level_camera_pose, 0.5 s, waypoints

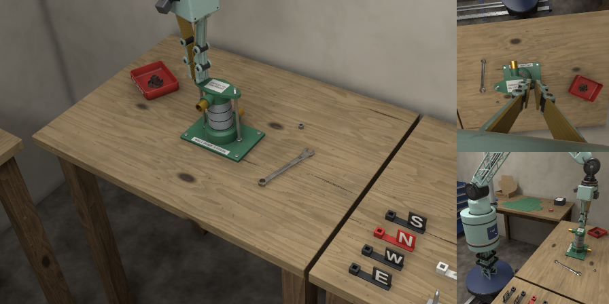R -135 813 1214, 0 100 0, -66 0 75, 12. Camera 997, -5 66 75, 100 8 0
R466703554500600500434500575012

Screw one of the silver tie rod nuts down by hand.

R466703554500600500488500599000
